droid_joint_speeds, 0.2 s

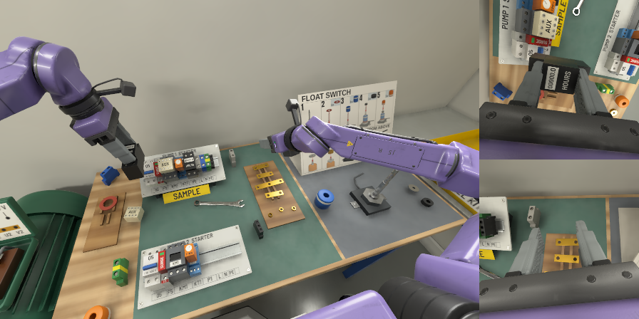R joints 121 75 63 128 44 60 37, 555 -247 179, 75 16 -64, 20 -98 0, 46. L joints 128 37 66 86 96 102 -77, 536 149 256, 1 -21 -98, -100 -3 -1, 44. Torso joints 718. Base. Camera 128 -22 585, 67 -19 -72, -28 -96 0

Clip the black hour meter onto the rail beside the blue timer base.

[0.00, 0.00, 0.00, -0.01, 0.00, -0.01, 0.00, 0.51, 0.16, 0.11, 0.23, 0.87, 0.08, -0.20, 0.83, 0.64, 0.000, 0.000, 0.000, 0.00]
